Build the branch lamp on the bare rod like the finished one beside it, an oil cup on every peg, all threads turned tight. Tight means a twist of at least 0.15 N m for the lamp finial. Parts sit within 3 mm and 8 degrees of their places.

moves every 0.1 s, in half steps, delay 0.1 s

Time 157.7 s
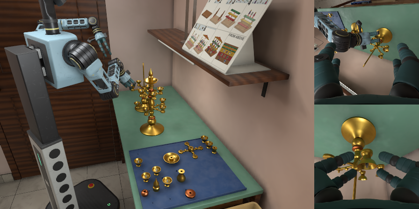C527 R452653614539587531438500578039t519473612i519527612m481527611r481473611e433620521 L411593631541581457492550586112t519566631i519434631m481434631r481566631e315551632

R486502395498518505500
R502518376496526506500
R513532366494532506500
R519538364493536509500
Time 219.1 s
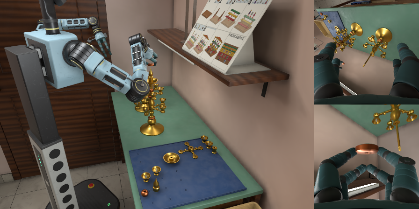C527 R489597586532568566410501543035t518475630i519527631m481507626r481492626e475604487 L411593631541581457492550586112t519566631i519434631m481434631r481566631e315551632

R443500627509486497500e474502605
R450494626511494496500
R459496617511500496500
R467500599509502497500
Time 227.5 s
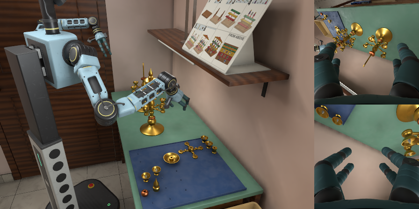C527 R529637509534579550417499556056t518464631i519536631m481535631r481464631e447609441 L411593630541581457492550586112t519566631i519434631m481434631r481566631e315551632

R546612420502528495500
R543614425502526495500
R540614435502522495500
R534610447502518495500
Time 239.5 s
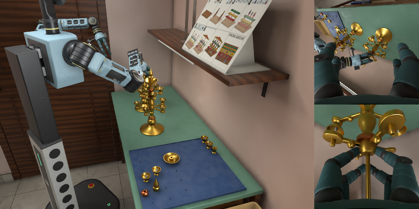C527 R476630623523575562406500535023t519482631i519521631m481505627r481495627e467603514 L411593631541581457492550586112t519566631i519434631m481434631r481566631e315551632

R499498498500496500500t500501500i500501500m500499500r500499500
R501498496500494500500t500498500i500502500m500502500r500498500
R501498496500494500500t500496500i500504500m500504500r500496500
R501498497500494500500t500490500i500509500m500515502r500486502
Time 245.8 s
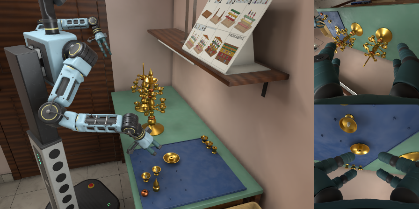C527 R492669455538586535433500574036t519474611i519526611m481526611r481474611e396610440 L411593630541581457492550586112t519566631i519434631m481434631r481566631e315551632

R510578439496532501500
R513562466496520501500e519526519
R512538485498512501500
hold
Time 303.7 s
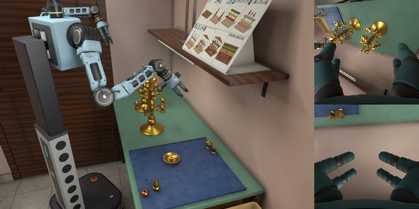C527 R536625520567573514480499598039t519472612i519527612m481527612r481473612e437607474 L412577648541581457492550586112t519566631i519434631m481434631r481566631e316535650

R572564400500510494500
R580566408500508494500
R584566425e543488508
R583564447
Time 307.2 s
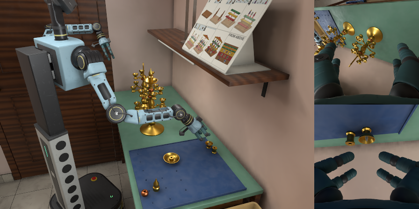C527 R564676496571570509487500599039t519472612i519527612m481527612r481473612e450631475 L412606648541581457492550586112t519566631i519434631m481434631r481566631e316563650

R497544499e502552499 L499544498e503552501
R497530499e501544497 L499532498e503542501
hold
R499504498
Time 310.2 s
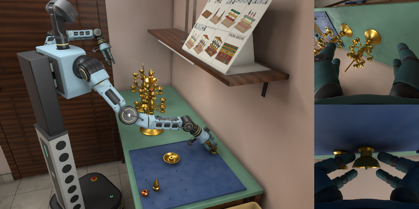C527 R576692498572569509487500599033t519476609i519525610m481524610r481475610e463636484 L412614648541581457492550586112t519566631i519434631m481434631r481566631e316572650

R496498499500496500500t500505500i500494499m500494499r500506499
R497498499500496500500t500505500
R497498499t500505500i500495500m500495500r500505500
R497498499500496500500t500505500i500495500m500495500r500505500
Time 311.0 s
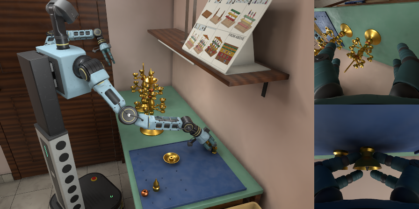C527 R576692498571569512484500599018t519484609i519518610m481514609r481486609e462636482 L412614648541581457492550586112t519566631i519434631m481434631r481566631e316572650

Rt500504499i500495498m500498498r500502498
Rt500505498i500493497m500497497r500503497
Rt500505497i500492496m500495496r500505496
R497492499m500496497r500504497e501494504 L497492499e503492501
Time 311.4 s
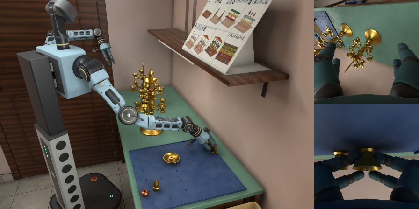C527 R576692498571569512484500599015t519485609i519516609m481511607r481489607e462636482 L412614648541581457492550586112t519566631i519434631m481434631r481566631e316572650

R497480499t500504498i500494497m500498499r500502499e501482504 L497480499e503480501
R498464501t500503499i500496498m500502501r500498501e501464504 L497464499e503464501
R498448501t500502500i500497499m500503502r500497502e503452501 L497450499e503452501
R497436499e499446498 L496438499e503446501
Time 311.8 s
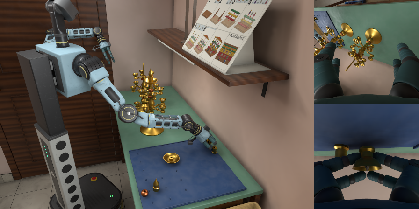C527 R576689498571569512484500599014t519485609i519516609m481509606r481491606e462633482 L412610648541581457492550586112t519566631i519434631m481434631r481566631e316570650

R497434499e499446498 L496436499e503444501
R497438499i500496498e500446500 L497440499e503446501
R498444501e503446501 L497446499e503446501
R498446501e503446501 L497448499e503446501
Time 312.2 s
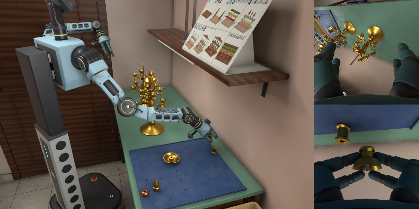C527 R576679498571569512484500599015t519485609i519516610m481511607r481489607e462624482 L412601648541581457492550586112t519566631i519434631m481434631r481566631e316561650

R497446499e503446501 L497448499e503446501
R497442499e501446502 L497444499e503446501
R497444499e501446502 L497444499e503446501
R497444499e501446502 L497444499e503446501
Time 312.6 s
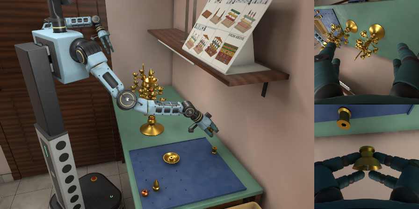C527 R576669498571569512484500599015t519485609i519516610m481511607r481489607e462615482 L412591648541581457492550586112t519566631i519434631m481434631r481566631e316551650

R497448499e503446503 L497448499e503446501
R497446499e501446504 L497448499e503446501
R498448501e501446504 L497450499e503446501
R498454501e504446505 L496456499e503450501
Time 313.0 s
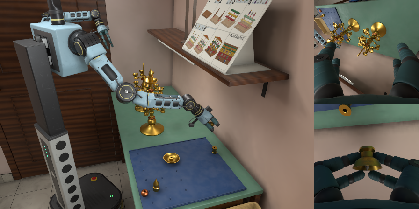C527 R576660498571569512484500599015t519485609i519516610m481511607r481489607e462606482 L412582648541581457492550586112t519566631i519434631m481434631r481566631e316542650

R497466499e505456507 L496468499e503460501
R497482499
L497494499
hold
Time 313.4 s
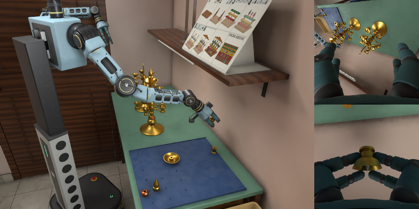C527 R576655498571569512484500599015t519485609i519516610m481511607r481489607e462598483 L412577648541581457492550586112t519566631i519434631m481434631r481566631e316535650

hold
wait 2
R488476502500498500500
R477456506501498502500
R453436517499494504500
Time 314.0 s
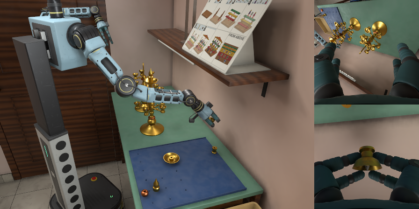C527 R576654498571569512483500599015t519485609i519516610m481511607r481489607e462598482 L412577648541581457492550586112t519566631i519434631m481434631r481566631e316535650

R429426527498492507500t500503498i500495497m500499500r500501500
R407422537497490510500m500499499
R394424542497488510500t500504498i500494496m500498499r500502499e438514456
R389428546498486511500t500504498i500493496e442512463
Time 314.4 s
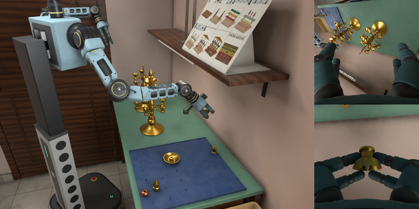C527 R566643502568572514480500598015t519485609i519516610m481510607r481489607e454601474 L412577648541581457492550586112t519566631i519434631m481434631r481566631e316535650

R388430549498484511500m500498498r500502498
R390430550498482511500i500493496m500498499
R391430552498482511500t500504497
R396426554498478511500
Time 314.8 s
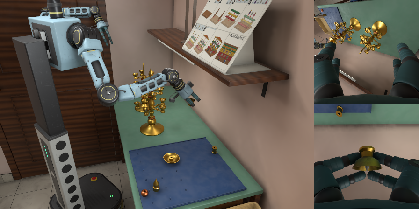C527 R547631510563576518472501596014t519486609i519516609m481509606r481491606e444602468 L412577648541581457492550586112t519566631i519434631m481434631r481566631e316535650

R399422555496476512500
R406416559496472512500
R414412563495468510500
R422408568497464510500e544482503
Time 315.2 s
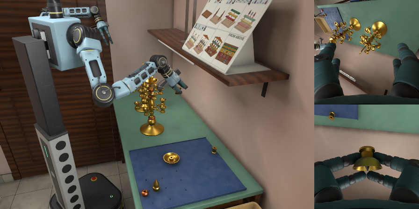C527 R530618520555580524460501592014t519486609i519516609m481508605r481491605e441600464 L412577648541581457492550586112t519566631i519434631m481434631r481566631e316535650

R429408574496460508500
R434414583498456507500
R436424593498454505500
R435442602499452504500
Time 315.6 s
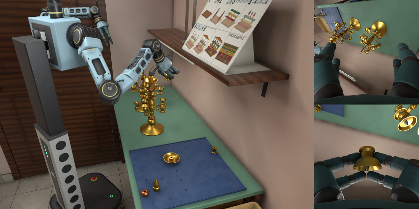C527 R517603533546583533441501581014t519486609i519516609m481508605r481491605e450597465 L412577648541581457492550586112t519566631i519434631m481434631r481566631e316535650

R435460610499452503500e569474539
R432480613501454502500
R431492616502454499500
R429506617506456498500
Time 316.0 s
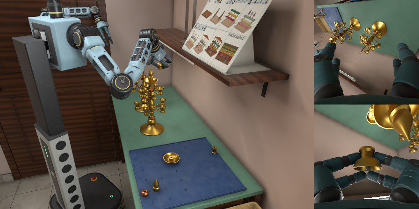C527 R507595551534584542422501562014t519486609i519516609m481508605r481491605e462592470 L412577648541581457492550586112t519566631i519434631m481434631r481566631e316535650

R429518615508458497500e523512560
R425530612510462499500e509524561
R426542607514464497500e494532555
R427558598518468496500e474538535
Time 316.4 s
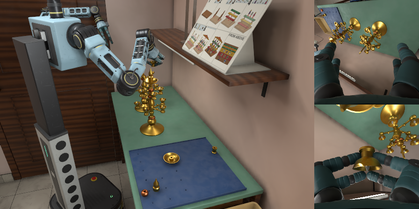C527 R495598571524582551409501542014t519486608i519516609m481508605r481491605e467593479 L412577648541581457492550586112t519566631i519434631m481434631r481566631e316535650

R434574587523474494500
R449586582520480495500
R466590584514482497500
R481586596504484499500
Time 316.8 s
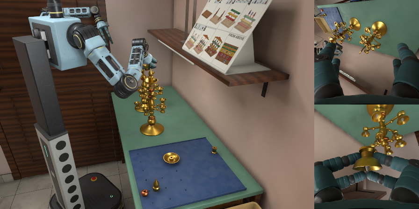C527 R484609588518576563404500527014t519486608i519516609m481508605r481491605e462599484 L412577648541581457492550586112t519566631i519434631m481434631r481566631e316535650

R489580606497484499500
R490566601494486500500
R486554586494488500500
R484540557496492499500t500504498i500492495
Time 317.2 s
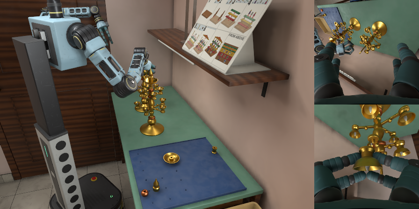C527 R481623605512576564402500518014t519486608i519516609m481508605r481491605e460603497 L412577648541581457492550586112t519566631i519434631m481434631r481566631e316535650

R485530531
R490518512500498500500
Rt500503499i500494496m500501501r500500501
Rt500502500i500496497m500503502r500498502
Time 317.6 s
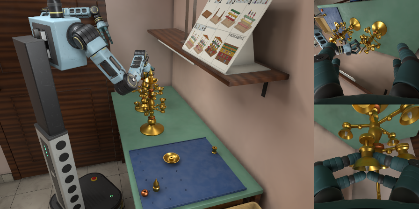C527 R479629613509577563401500514014t519486609i519516609m481508605r481491605e459604504 L412577648541581457492550586112t519566631i519434631m481434631r481566631e316535650

Ri500496498r500497502
Rt500502499
hold
hold
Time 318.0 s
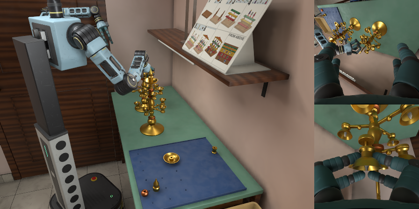C527 R479630613509577563401500514014t519485610i519516609m481510607r481489607e459604505 L412577648541581457492550586112t519566631i519434631m481434631r481566631e316535650

R500498494
hold
hold
hold
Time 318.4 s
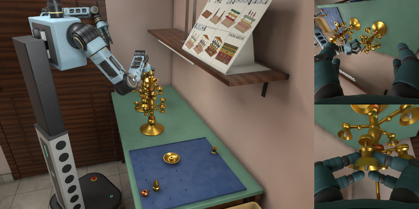C527 R479630613509577563401500514014t519485610i519516609m481510607r481489607e459604504 L412577648541581457492550586112t519566631i519434631m481434631r481566631e316535650

hold
R502502499
R503504503
R501506504e493504511
R501506502
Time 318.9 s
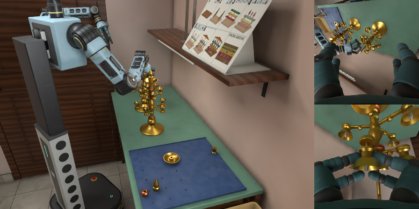C527 R480630613509577563401500514014t519485610i519516609m481510607r481489607e459604505 L412577648541581457492550586112t519566631i519434631m481434631r481566631e316535650

R499506498
R501508497
R499510496
R499512496
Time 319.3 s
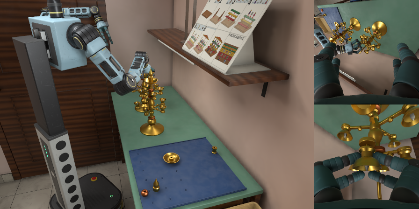C527 R480632614509577563401500514014t519485610i519516609m481510607r481489607e458604505 L412577648541581457492550586112t519566631i519434631m481434631r481566631e316535650

R499512496
R501508497
R501504497
hold
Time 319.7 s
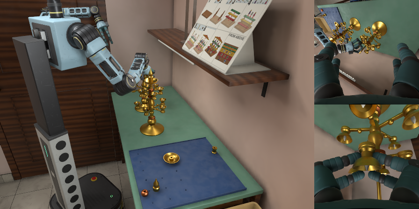C527 R480634614509577563401500514014t519485610i519516609m481510607r481489607e458605505 L412577648541581457492550586112t519566631i519434631m481434631r481566631e316535650

R499500496
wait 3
R499498496500498500500i500497498
R499498496500496500500t500501500i500499500
R499498498500494500500t500499500i500501500m500501500r500499500
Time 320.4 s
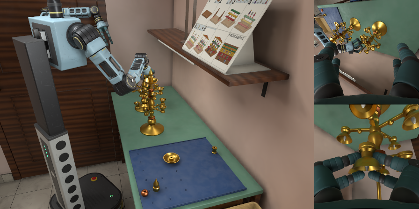C527 R479634614509577563401500514014t519485609i519516609m481510607r481489607e458605505 L412577648541581457492550586112t519566631i519434631m481434631r481566631e316535650

Rt500496500i500503500m500503500r500497500
R499498498500494500500t500494499i500505499m500506500r500494500
R498498494t500486502i500513503m500515504r500486504
R498494484500496500500t500490502i500511503m500514504r500487504
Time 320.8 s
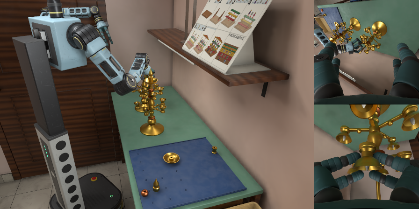C527 R479634614507577563401500511020t519482609i519519610m481513607r481486607e459604505 L412577648541581457492550586112t519566631i519434631m481434631r481566631e316535650

R496490472i500507502
R495480455m500506502r500494502
R494474443i500499500
R494468436
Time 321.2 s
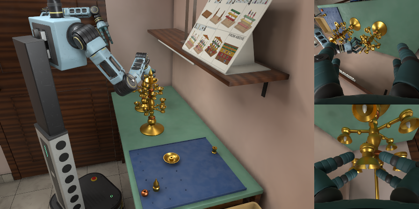C527 R479632610506577563400500509039t519473611i519528612m481526611r481474611e459604501 L412577648541581457492550586112t519566631i519434631m481434631r481566631e316535650

R494464436
R494460443
R493462450
R494474466i500501500
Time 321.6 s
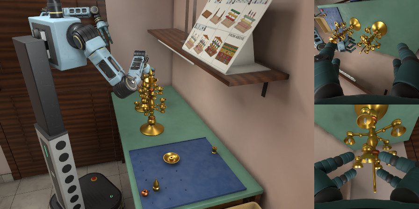C527 R478627600506577563400500510038t519473611i519527612m481527612r481473612e460602492 L412577648541581457492550586112t519566631i519434631m481434631r481566631e316535650

hold
hold
R499498498
hold
Rm500501500
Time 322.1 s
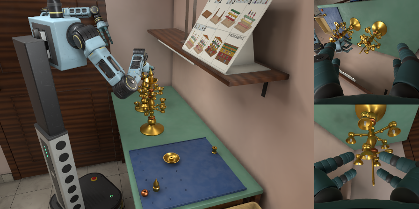C527 R477623596506577563400500509039t519473611i519528612m481527612r481473612e461601488 L412577648541581457492550586112t519566631i519434631m481434631r481566631e316535650

Rt500495506i500505506m500505506r500495506
Rt500483515i500517515m500517515r500483515
Rt500470519i500530519m500530519r500470519
Rt500467514i500530515m500530515r500470515
Rt500478506i500520508
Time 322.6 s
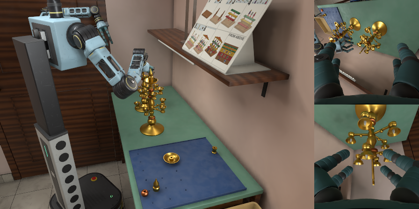C527 R477623596506577563400500509068t519457625i519541625m481541625r481459624e461601488 L412577648541581457492550586112t519566631i519434631m481434631r481566631e316535650

Rt500490501i500514501m500514501r500486501
Rt500497499i500507499
hold
R498498494t500505500i500495500m500494500r500506500
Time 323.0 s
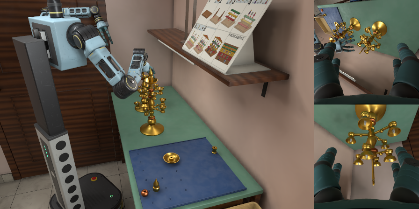C527 R477623596506577563400500509112t519435631i519564632m481564631r481436631e461601488 L412577648541581457492550586112t519566631i519434631m481434631r481566631e316535650

R492496484500506500500t500512500i500488500m500488500r500512500
R484494472498514501500t500512500r500512500e485508482
R469500462496524499500t500511500i500490500m500490500r500511500e474514480
R458508460492534501500t500511500i500490500m500489500r500511500e465520485
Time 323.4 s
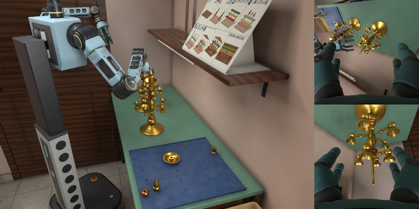C527 R477623595507577563401500511100t519442631i519558632m481558632r481442631e460601486 L412577648541581457492550586112t519566631i519434631m481434631r481566631e316535650

R450518461491540503500t500512500i500489500m500489500r500511500e457526492
R449524465491544503500t500511500i500490500m500489500r500511500
R448530468491546503500t500511500i500490500m500490500r500511500
R449536469491548503500t500512500i500490500m500489500r500511500
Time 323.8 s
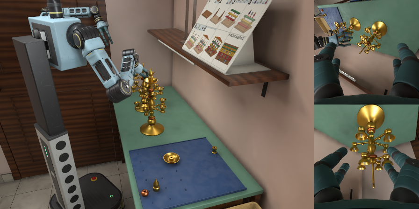C527 R469625587520581556406500533071t519458631i519545632m481545632r481456631e453605484 L412577648541581457492550586112t519566631i519434631m481434631r481566631e316535650

R449544471489548506500t500506500i500489500m500489500r500511500
R452552473490548508500t500505500i500490500m500495500r500505500
R453562474490546508500t500503500i500495500m500495500r500505500
R455570474490546508500t500502499i500499499m500498499r500502499
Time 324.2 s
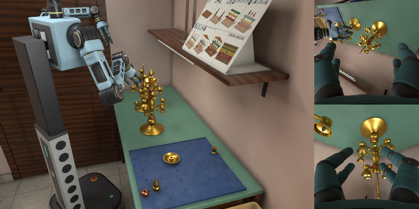C527 R461632583532584544419500559051t519467631i519534632m481534632r481467631e444610486 L412577648541581457492550586112t519566631i519434631m481434631r481566631e316535650

R458576472489546510500t500505499i500494499m500492499r500508499
R461582467491546510500t500501500i500499500m500499500r500501500
R467586461491546512500t500503500i500493499m500495499r500505499
R472586453493546511500t500499500i500501500m500501500r500499500
